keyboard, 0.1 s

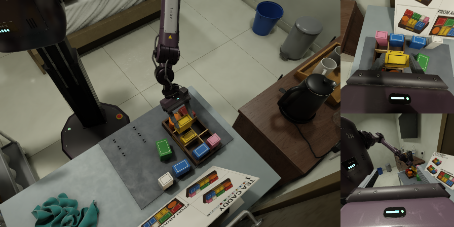R -507 538 394, 93 7 37, 36 11 -92, 110. L 75 844 445, 40 76 -52, -79 0 -61, 65. Base. Camera 1015, 2 87 49, 100 -2 0

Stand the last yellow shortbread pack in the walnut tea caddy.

L> d1 f1 x4
